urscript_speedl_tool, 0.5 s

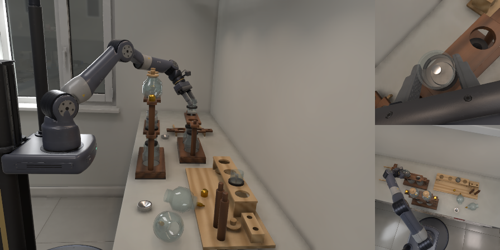R 44 313 1514, 58 77 -28, -43 -1 -90, 49. Base. Camera 1399, 2 28 96, 100 -5 0

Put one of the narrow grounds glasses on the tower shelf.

speedl(in_tool([-0.021, 0.001, 0.023, 0.11, -0.01, -0.16]), a=5)
rq_move(160)
set_base([0.000, 0.000, 0.000])
